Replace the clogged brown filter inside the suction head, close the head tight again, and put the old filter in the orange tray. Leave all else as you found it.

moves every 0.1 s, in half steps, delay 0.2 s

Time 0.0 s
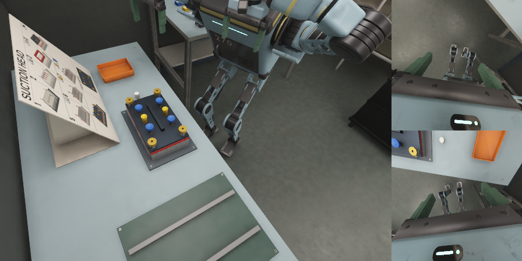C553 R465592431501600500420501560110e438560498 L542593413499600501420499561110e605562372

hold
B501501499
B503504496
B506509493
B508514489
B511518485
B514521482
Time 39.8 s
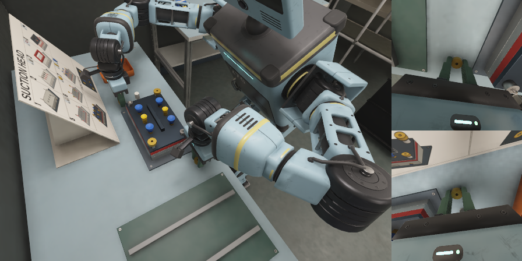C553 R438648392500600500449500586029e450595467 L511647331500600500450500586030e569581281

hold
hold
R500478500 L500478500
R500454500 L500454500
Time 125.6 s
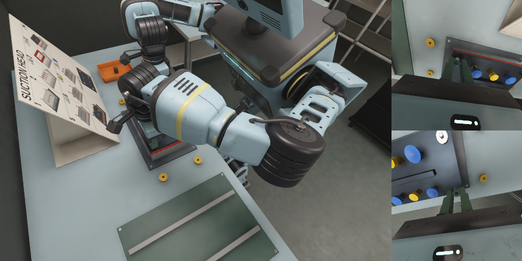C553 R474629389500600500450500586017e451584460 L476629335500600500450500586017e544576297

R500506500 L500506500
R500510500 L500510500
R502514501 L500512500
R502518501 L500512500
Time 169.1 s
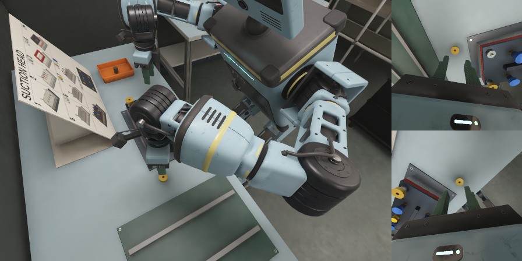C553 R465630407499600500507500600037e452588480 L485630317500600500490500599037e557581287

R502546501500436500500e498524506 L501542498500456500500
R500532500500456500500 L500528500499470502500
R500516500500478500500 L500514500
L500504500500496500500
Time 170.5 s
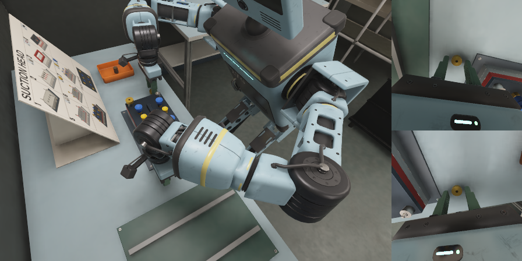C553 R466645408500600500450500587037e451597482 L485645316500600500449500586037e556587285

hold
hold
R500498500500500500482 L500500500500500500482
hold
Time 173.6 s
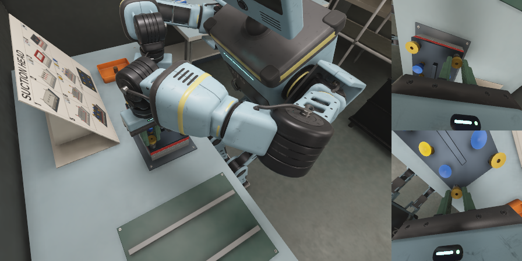C553 R474627388500600501400500494025e451589458 L476626335500600500418500442023e545570299

R500502500500494500500 L501502498500492500500
R502504501500490500500 L500504497500486500500
R502506501500488500500 L498506499500484500500
R500506500500490500500 L500508500500486500500
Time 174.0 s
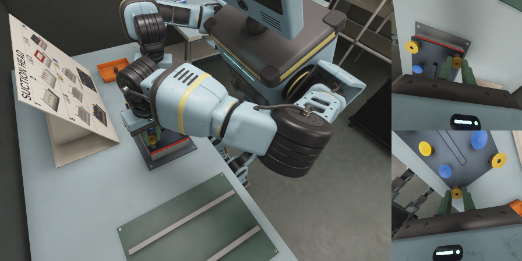C553 R474627388500600501400500492025e451589458 L476626335500600500420500440023e545570299

R500506500500494500500 L502508501500492500500
R500506500 L500506500
hold
hold
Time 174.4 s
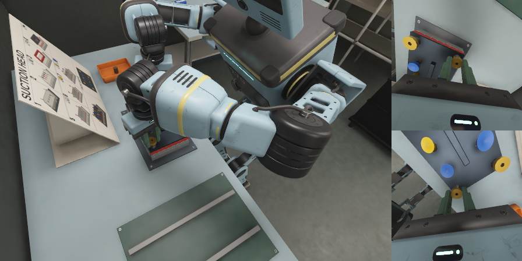C553 R474628388500600501401500486025e451591458 L476628335500600500426500433023e545571299

R500502500500518500500 L500502500500518500500
R500502500500542500500 L500502500500542500500
R500502500500572500500 L500502500500572500500e501508496
R500502500500598500500 L500502500500598500500
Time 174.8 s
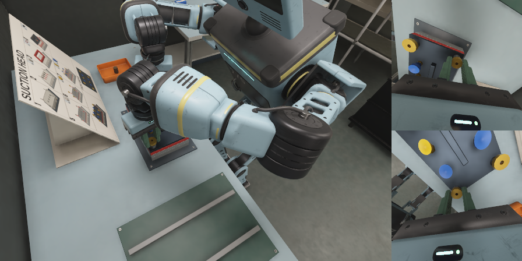C553 R474628388500600500400500495025e451591458 L476628335500600500420500440023e545571299

R500502500499608502500e504482505 L500502500500608500500
R500502500499610502500 L500502500501610498500e499516494
R500502500500610500500 L500502500501610498500
R500502500500610500500 L500502500501610498500
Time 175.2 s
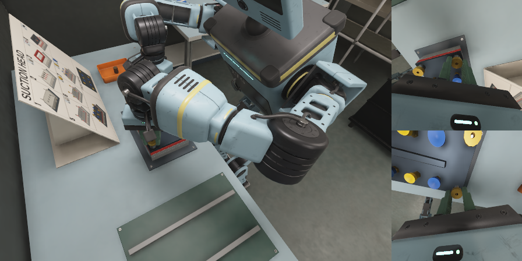C553 R474628388500600500422500562025e451588459 L476628335500600500400500508023e545574297

R500502500500608500500 L500502500501608498500e498516496
R500502500500610500500 L500502500501610498500
R500502500502610501500e503480502 L500502500501610498500e500512497
R500502500502608501500 L500502500501608498500
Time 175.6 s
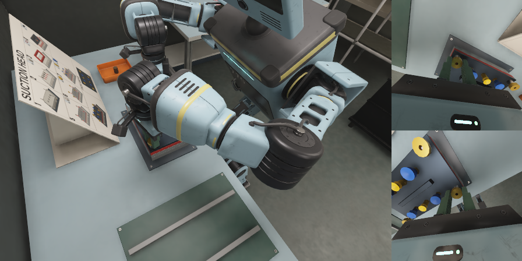C553 R474628388500600500494500600025e451585460 L476628335500600500439500580023e544577296

R498502499500608500500 L500502500500608500500
R497502500500610500500e505482503 L500502500501610498500e497512498
R497502500500610503500 L500502500501610498500
R497504500500610503500 L500502500500610500500
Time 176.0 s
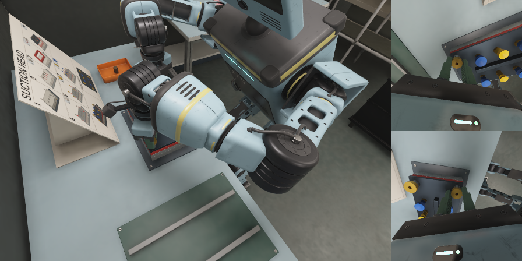C553 R474628388501600500570500572025e452581461 L476628335499600500518500598023e544581296

R497502500502610501500e505482503 L500502500501608498500e498510499
R497502500500610500500 L500502500501608498500
R497504500500610503500 L500502500500610500500
R497504500500610503500e508476503 L500502500500610500500e498508496
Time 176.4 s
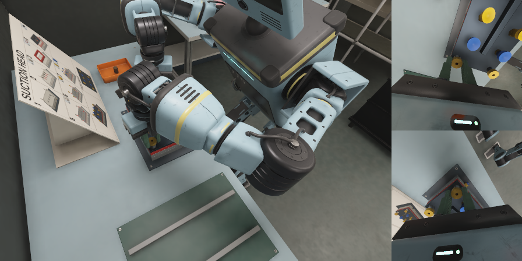C553 R474628388501600500600499507025e453577461 L476628335500600500579500562023e543583295

R498504503500610503500 L500502500501610498500
R498504503502608501500 L500502500500610497500
R498504503502608501500 L500502500498610499500e497508500
R498504503502610501500 L500502500500608500500
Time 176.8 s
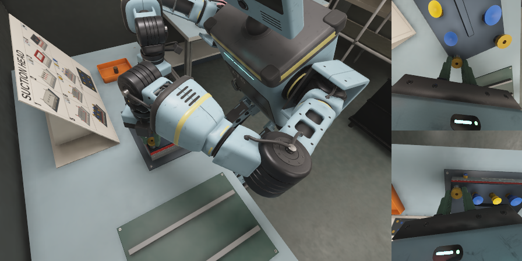C553 R474628388500600500565500424025e455573462 L476628335499600501596501473023e543585295

R498504503502610501500e510474503 L500502500501610498500
R498504503502610501500 L500502500500610497500
R498504503502610501500 L500502500500608500500e497504500
R498504503502606501500 L500502500500606500500
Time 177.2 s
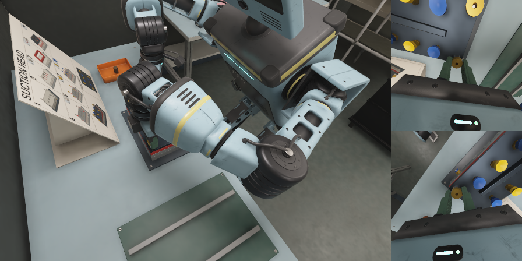C553 R474628388501600499488500401025e456568462 L476628335500600501545501411023e542588295

R498504503502582501500 L500502500498584499500
R498504503502554501510 L500502500498552499510
R498504503502510501507 L500502500500508500509
R497502500502468501500 L500500500500468500500e500492500
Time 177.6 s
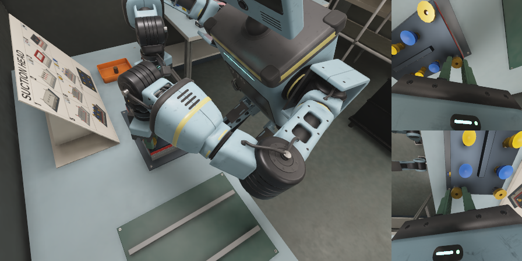C553 R474628388501600499427500431025e458564463 L476628335499600500478500403023e542589295

R500500497500428500500e495510497 L500498500500430500500
R501500498500402500500 L500498500500402500500
R500498500500392500500 L500500500500392500500
R500500500501390498500e493516500 L500502500500392500500e502492501
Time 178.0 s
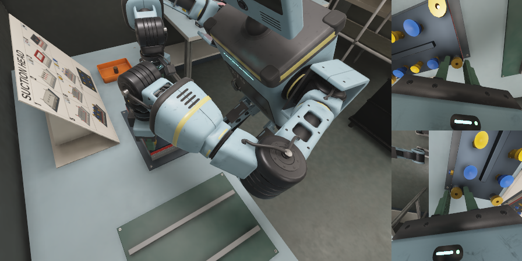C553 R474629388500600500445500416032e458565462 L476628335500600500501500400032e542588295

R500500500500392500500 L500500500500392500500
R502500501500390500500 L501498498499390502500
R500500500500390500500 L500500500500390500500e502490501
R498500499500392500500 L500502500500390500500
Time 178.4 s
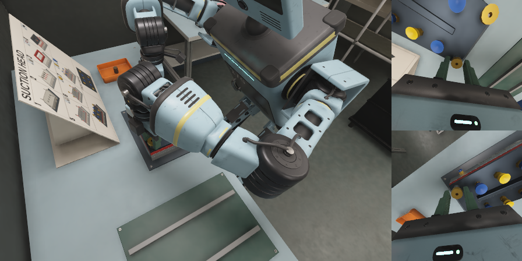C553 R474629388500600500534500406032e456569462 L476628335500600501581501441032e542587295

R500500500501392498500 L500500500500392500500e502488501
R502500501501390498500 L500500500500392500500
R501500498500390500500 L500500500500390500500
R500502500500390500500 L500502500500390500500e500488503
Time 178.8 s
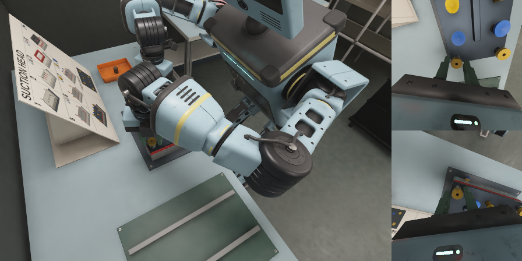C553 R474629388500600500592500462032e454574462 L476628335500600500598500520032e543585295

R500500500501390498500e496516499 L500498500500390500500
R500500500501390498500 L500498500500390500500
R501500498498390499500 L500500500500390500500
R500502500498390499500e496516499 L500502500500390500500e502484504
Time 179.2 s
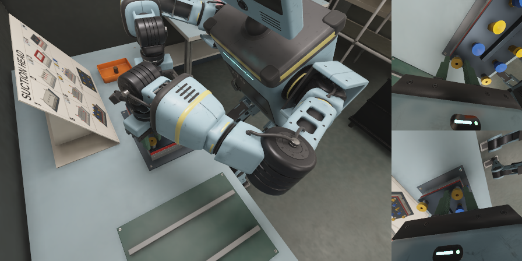C553 R474629389500600501590500543032e453579461 L476628335500600500551500586032e543582296

R500500500500392500500 L500500500500392500500
R500498500500390500500 L500498500500390500500
R500500500501390498500 L500500500500390500500e502484504
R500502500501390498500e498512496 L500500500500390500500
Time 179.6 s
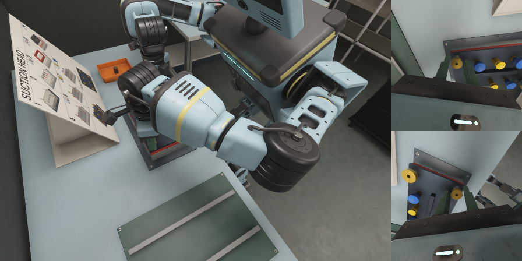C553 R474629388500600500529500596032e452583461 L476628335500600500471500596032e544580296

R500500500500390500500 L500500500499392502500
R501500498500390500500 L500500500500392500500
R501500498500390500500 L500500500500390500500
R500500500500390500500e500510497 L500500500500390500500e503480507
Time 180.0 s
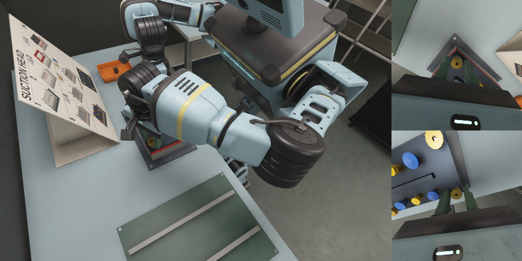C553 R474629388500600500449500586032e451586460 L476628335500600500410500543032e544576297

R500500500500390500500 L502500501500390500500
R500500500500396500500 L500498500499396502500
R500500500500418500500 L500500500500418500500
R500500500500444500500 L500502500500444500500
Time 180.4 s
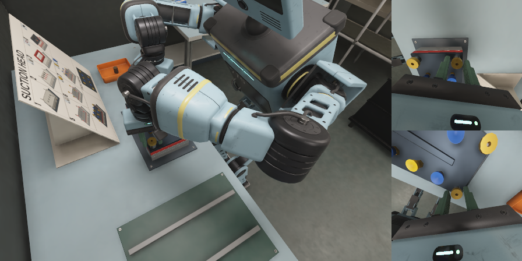C553 R474629388500600500402500520032e451589459 L477628335500600500407500463032e545573298

R500500500500472500500 L500500500500472500500
R500500500500492500500 L500500500500492500500
hold
L500500500
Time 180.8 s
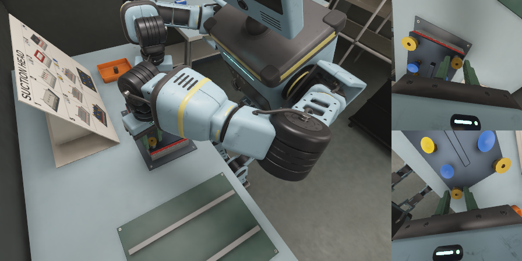C553 R474629388500600500401500484032e450592459 L476628335500600501426500433032e545572298

R500500500500504500487e500492503 L500500500500504500487
R500500500500520500500 L500498500500520500500e498496503
R499498502502540501500 L500498500500540500500
R499498502500570500500 L499498502500570500500
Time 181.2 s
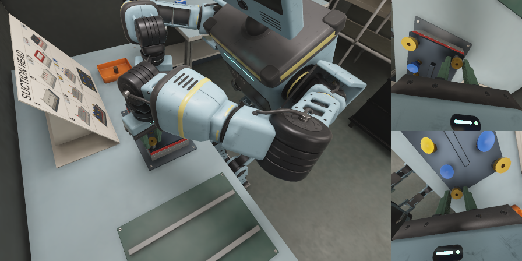C553 R474629388500600500401500487026e450591459 L476628335500600500424500435025e545572298

R499498502500598500500 L499498502500598500500e495516497
R499500502500608500493 L500498500500608500493
R499500502502610501504e503480502 L500498500500610500504e498512496
R499500502502610501500 L500498500501610498500
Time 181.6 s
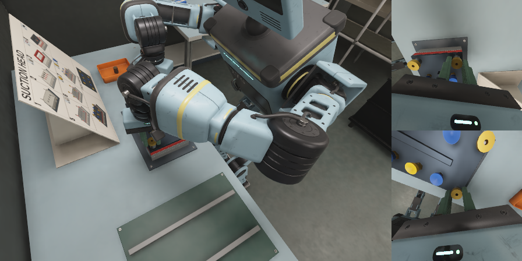C553 R474629388500600500410500544025e451589459 L476628335500600500401500488024e545574298

R499500502500610500500 L500498500501608498500
R499500502502610501500 L500498500501610498500e497514498
R499500502500610503500e504480501 L500498500500610500500
R499500502500610503500 L500498500500610500500
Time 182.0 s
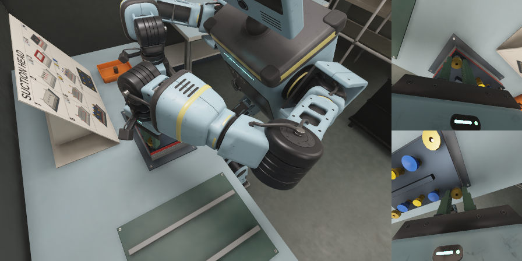C553 R474629388501600500473500596025e451586460 L476628335500600500424500565023e544577296

R499500502502610501500 L500498500501610498500
R499500502500610500500e505480503 L500498500501610498500e498506499
R499500502499610502500 L500498500500610500500
R499500502500610503500 L500498500500610500500
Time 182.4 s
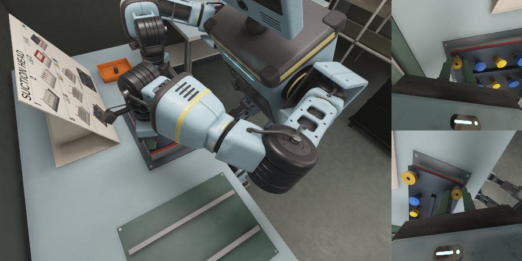C553 R474629388500600500553500585025e452583460 L476628335500600501497499600023e544581296

R499500502502610501500e506478502 L500498500498610499500
R499500502502610501500 L500498500500610500500
R499500502500610503500 L500498500501610498500e497506500
R499500502500608503500 L500498500500608500500
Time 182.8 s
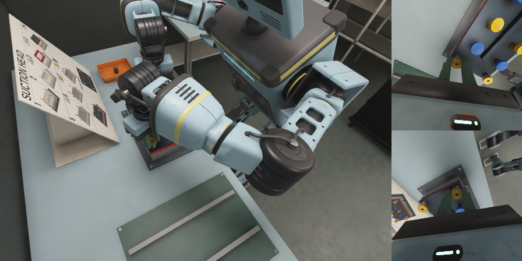C553 R474629388501600500598499518025e453578461 L476629335500600500572500569023e543583296

R499500502502610501500 L500498500500610500500
R497500500502610501500e509476501 L500498500498610499500e497506500
R497500500500610503500 L500498500500608500500
R497500500500608503500 L500498500501608498500
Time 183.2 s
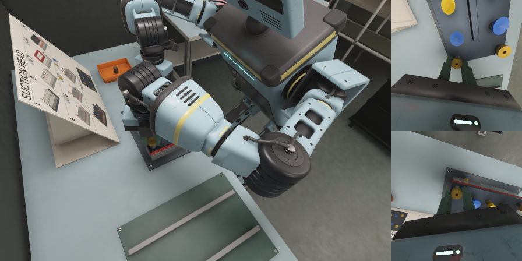C553 R474629388501600500579499439025e454575462 L476629335500600500600500493023e542586295

R496500502502610501500 L500498500500610497500e496506502
R496500502502610501500 L500498500500610500500
R496500502503610502500e513470499 L500498500500610500500e499502502
R496500502503610502500 L500498500500610500500
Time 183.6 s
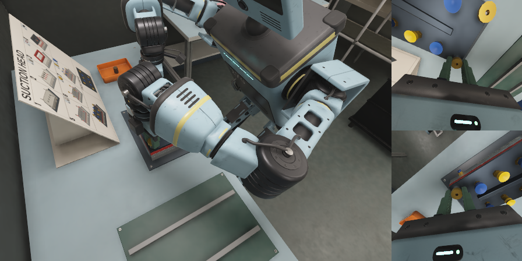C553 R474629388501600499509499400025e456570462 L476629335500600500563500422023e542587295

R496500502502606504500 L500498500501606498500
R496500502500582503500 L500498500500582497500
R496500502502554501510 L500498500500552500510e500498500
R496500502502510501507 L500498500500510500509
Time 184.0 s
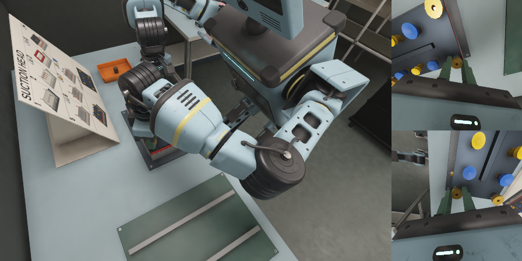C553 R474629388500600500435500424025e458564462 L477629335500600500488500401023e542589295

R499500502500468500500 L499500502500468500500
R502500501500430500500 L499502502500430500500
R500500500500402500500e491518499 L500500500500404500500e502490501
R500500500500392500500 L500500500500394500500
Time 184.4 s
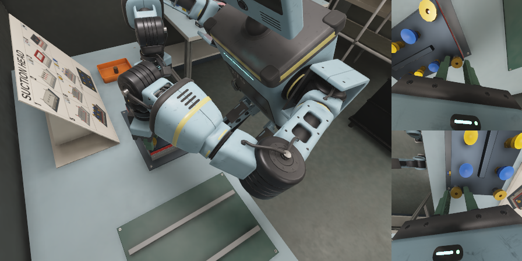C553 R474629388501600500438500422032e458564462 L476628335499600500492500400032e542589295

R500500500500390500500 L500500500500390500500
R500502500501390498500e491522499 L500502500500390500500e502490501
R500500500501390498500 L500500500500390500500
R501500498500390500500 L500498500499390502500
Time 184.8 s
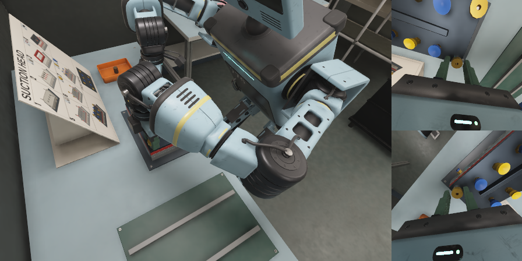C553 R474629389500600500514500401032e456569462 L476628335500600501566501425032e542588295

R500500500500392500500 L500500500500392500500e502490501
R500500500501392498500e494516498 L500500500500392500500
R500500500500390497500 L501500498500390500500
R501500498498390499500 L500500500500392500500
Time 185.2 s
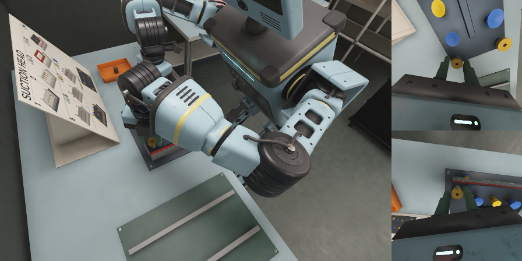C553 R474629389500600501583500444032e454574462 L476628335500600500600500499032e542586295

R500502500500392500500e495518497 L500502500500392500500e500490503
R500500500500390500500 L500500500500390500500
R500498500501390498500 L502498501500390500500
R500500500501392498500e495516497 L500500500500392500500e502484504
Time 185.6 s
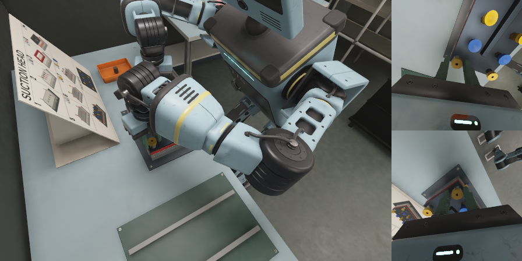C553 R474629388500600500597500523032e453578461 L476628335500600500568500573032e543583296

R501500498500390500500 L500500500500390500500
R502500501500390500500 L500498500499390502500
R500500500501390498500e497514498 L500500500500390500500
R500500500501390498500 L500500500500390500500
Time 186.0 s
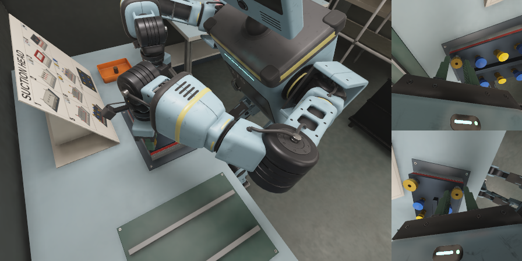C553 R474629388500600500548500588032e452582461 L476628335500600500492500600032e544580296

R501500498500390500500 L500500500500392500500e502484504
R500502500500392500500 L500500500500392500500
R500500500501392498500e498512499 L500500500499390502500e502484504
R500500500501390498500 L500500500499390502500
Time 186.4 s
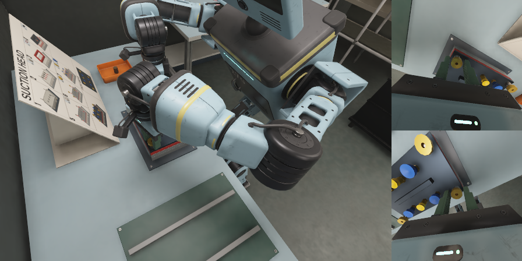C553 R474629388500600500468500595032e451585460 L476628335500600500421500562032e544578296

R500500500500390500500 L500500500500392500500e504480505
R500500500500390500500 L500500500500390500500
R500500500501396498500 L500498500500396500500
R500502500501416498500e498510499 L500500500500418500500
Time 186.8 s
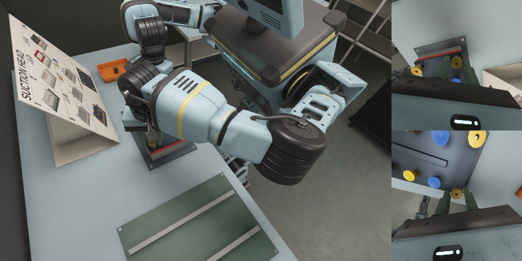C553 R474629388500600500408500540032e451589459 L476628335500600500401500483032e545574297

R500500500500444500500 L500500500500444500500e504484505
R500498500500472500500 L502500501500472500500
L500500500500492500500
R500502500
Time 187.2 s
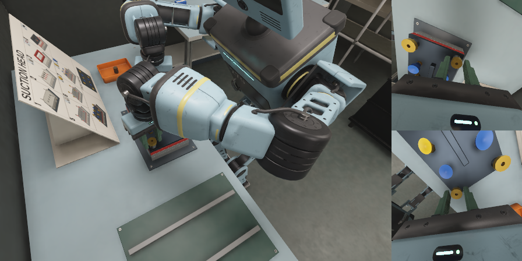C553 R474629388500600500401500486032e450591459 L476628335500600500424500434032e545571298

R500502500500500500500 L500500500
hold
hold
hold
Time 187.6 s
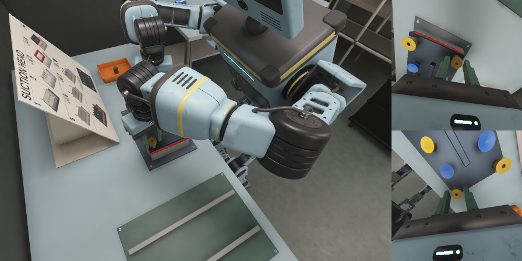C553 R474629388500600500401500484032e450591458 L476628335500600500425500434032e545571299

R500500500500520500487 L500500500500518500487
R500500500500544500500 L500500500500542500500
R500500500499572502500 L500500500500572500500
R500500500499596502500e501484506 L500500500500598500500
R500500500500608500500 L500500500500608500500
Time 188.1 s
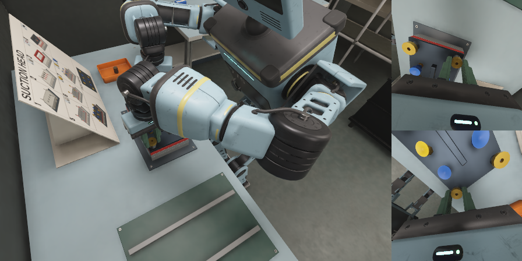C553 R474629388500600500400500501025e450591459 L476628335500600500416500446024e545572298

R500500500500610500493 L500500500500608500495e498514496
R499500502500610500504 L500500500501610498500
R499500502502610501500e502484504 L500500500501610498500
R499500502502610501500 L500500500501610498500
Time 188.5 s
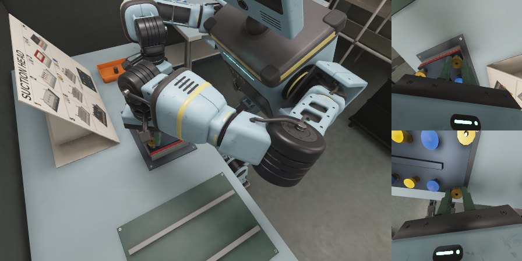C553 R474629388500600500429500570024e451588460 L476628335500600500402500520023e544576297

R499500502502610501500 L500500500501610498500e497514498
R499500502499610502500 L500500500501610498500
R499500502499608502500e505478503 L500500500500608500500e498508499
R499500502502608501500 L500500500500608500500
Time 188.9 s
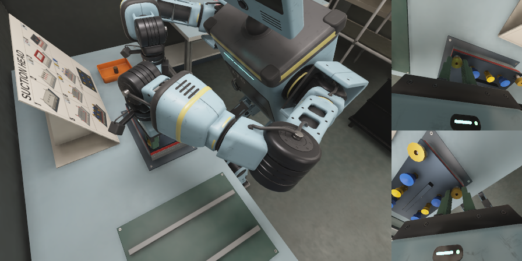C553 R474629388500600500504500600024e451585460 L476628335500600500449500586023e544579296

R499500502502610501500 L500500500500610500500
R499500502502610501500e505480503 L500500500498610499500e496510499
R499500502500610500500 L500500500500610497500
R499500502500610503500 L500500500501610498500e497506500
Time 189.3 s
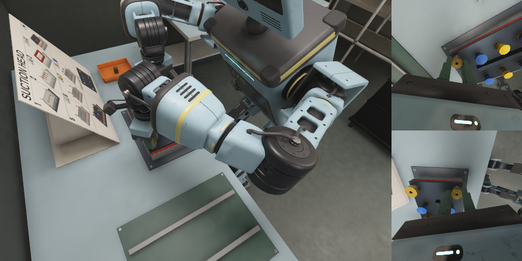C553 R474629388500600500569500572024e452581461 L476628335499600500519500598023e543582296

R499500502500610503500 L500500500500610500500
R499500502502610501500e507476505 L500500500500610500500
R499500502502610501500 L499500502501610498500
R499500502500610503500 L499500502501610498500
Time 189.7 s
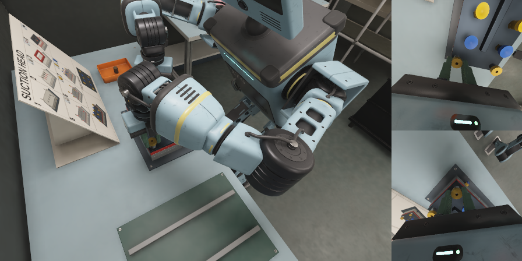C553 R474629388500600500599500487024e453577462 L476628335500600500591500542023e543584295

R497500500500610503500 L500500500500610500500e497506500
R497500500502610501500 L500500500500610500500
R496500502502610501500e510474500 L500500500501610498500
R496500502500610503500 L500500500500610497500
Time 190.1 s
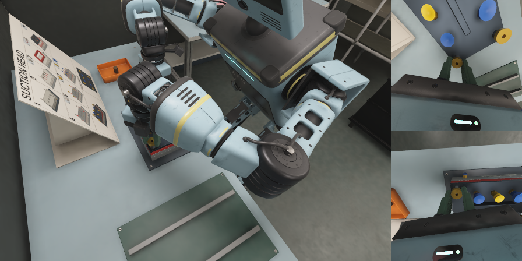C553 R474629388500600500557500418024e455573462 L476628335499600500592501462023e542586295

R499500502500610503500 L500500500498610499500e497504500
R499500502500610500500 L500500500500608500500
R499500502500604500500 L500500500500604500500
R499500502500582503500 L500500500498582499500e500502500
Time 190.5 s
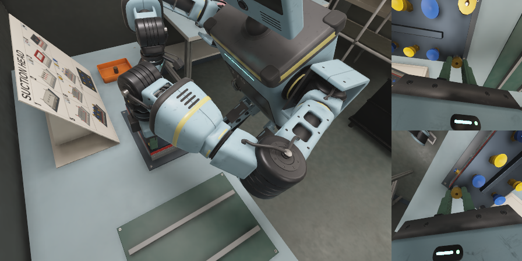C553 R474629388500600500477500403024e457567462 L476628335500600500534500406023e542588295

R499500502500552503510 L500500500498552499510
R499500502502510501509 L500500500500510500509
R497500500500468500500e500502500 L500500500500468500500
R498500499500430500500 L500500500500430500500
